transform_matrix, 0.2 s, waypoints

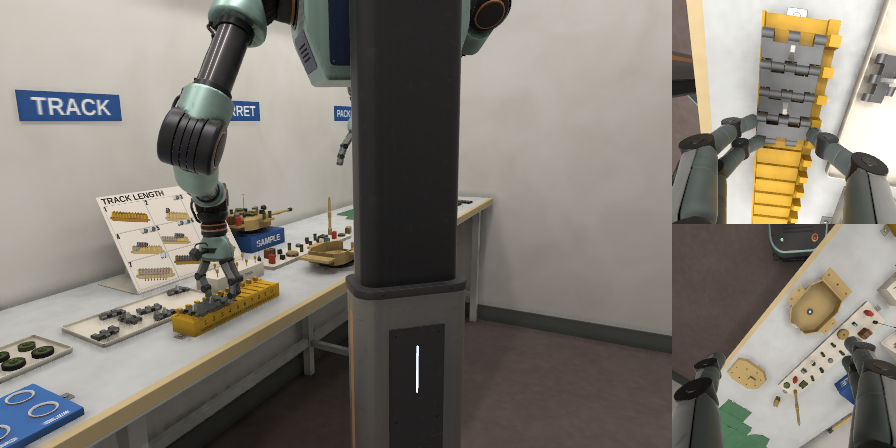R 608 -127 338, 0 0 -100, 0 100 0, 126, tips 0 -75 146, 12 74 147, -12 74 147. L 222 344 56, -4 0 -100, 64 77 -3, 47, tips 0 33 145, 12 -36 147, -12 -27 146. Base. Camera -902 309 441, 96 -22 -20, -23 -97 -3
right matrix: -1.000 0.000 -0.002 0.608 0.000 1.000 -0.001 -0.127 0.002 -0.001 -1.000 0.338; gripper: 0.126; thumb: 0.000 -0.075 0.146; index: 0.012 0.074 0.147; middle: -0.012 0.074 0.147
left matrix: -0.765 0.643 -0.036 0.222 0.644 0.765 -0.003 0.344 0.026 -0.026 -0.999 0.056; gripper: 0.047; thumb: 0.000 0.033 0.145; index: 0.012 -0.036 0.147; middle: -0.012 -0.027 0.146
base: 0.000 0.000 0.000

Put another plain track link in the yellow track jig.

right matrix: -1.000 0.000 -0.001 0.608 0.000 1.000 0.000 -0.127 0.001 0.000 -1.000 0.338
left matrix: -0.766 0.642 -0.038 0.222 0.643 0.766 -0.005 0.344 0.026 -0.028 -0.999 0.055; gripper: 0.061; thumb: 0.000 0.041 0.145; index: 0.012 -0.043 0.147; middle: -0.012 -0.039 0.146
base: 0.000 0.000 -0.001
